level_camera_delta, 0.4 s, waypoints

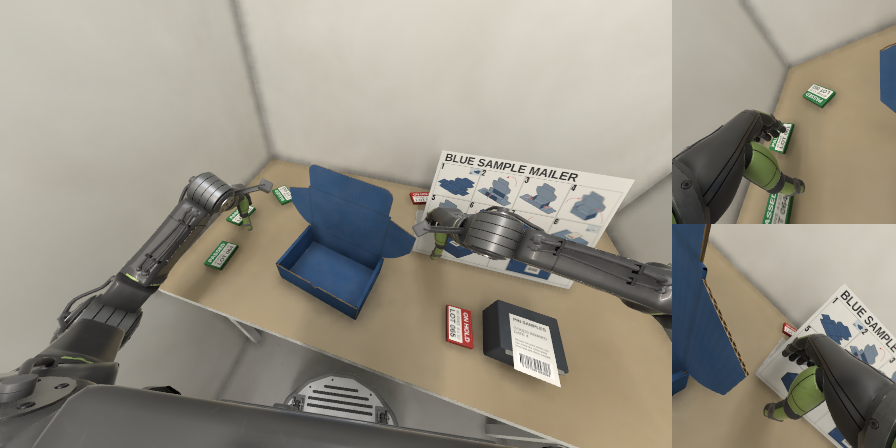R 245 456 350, 1 99 13, 11 -13 99, 79, tips 15 0 124, 21 94 125, 4 94 125, -12 94 122, -27 92 108. L -259 476 457, 0 100 9, 28 9 -95, 79, tips 15 1 125, 21 -94 126, 4 -94 126, -13 -94 122, -28 -95 107. Base. Head 7 49. Camera 583, 0 75 66, 100 0 0

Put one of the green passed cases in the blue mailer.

R500500500500500500501t500500500i500500500m500500500r500500500l499503499 L458525563494444497499t500500500i500499500m500500500r500500500l500500500 B500500500
